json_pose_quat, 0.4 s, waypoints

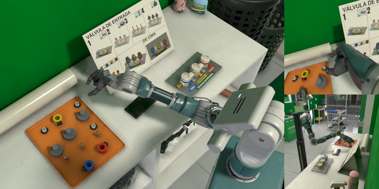R 679 -279 1024, 58 45 -68, 61 -79 0, 27, tips 15 17 125, 15 74 126, 6 43 74, -10 40 66, -21 39 60. Base. Camera 147 392 2127, 23 -54 -81, -91 -41 1
{"arm": {"position": [0.679, -0.279, 1.024], "rotation": [0.130, -0.866, -0.296, -0.380], "gripper": 0.027, "thumb": [0.015, 0.017, 0.125], "index": [0.015, 0.074, 0.126], "middle": [0.006, 0.043, 0.074], "ring": [-0.010, 0.040, 0.066], "little": [-0.021, 0.039, 0.060]}, "base": [0.000, 0.000, 0.000]}

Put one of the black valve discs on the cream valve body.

{"arm": {"position": [0.685, -0.275, 1.011], "rotation": [0.127, -0.870, -0.294, -0.375], "gripper": 0.005, "thumb": [0.016, 0.028, 0.123], "index": [0.016, 0.062, 0.123], "middle": [0.006, 0.043, 0.073], "ring": [-0.010, 0.040, 0.065], "little": [-0.021, 0.039, 0.059]}}
